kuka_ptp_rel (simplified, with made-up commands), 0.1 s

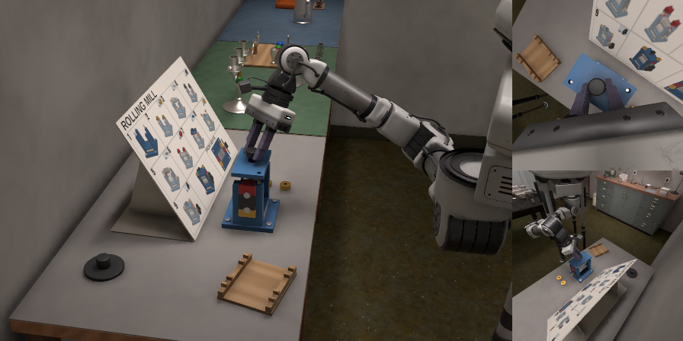R joints 74 81 -60 99 -78 99 -34, 720 -166 169, 23 40 -89, 87 -48 0, 28. Torso joints 605. Base. Camera 227 910 788, 36 -79 -49, -91 -42 1

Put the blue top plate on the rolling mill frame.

PTP_REL {A1 0.28, A2 -0.51, A3 -0.34, A4 0.44, A5 -0.37, A6 -0.23, A7 -0.10}
GRIP(0.4)
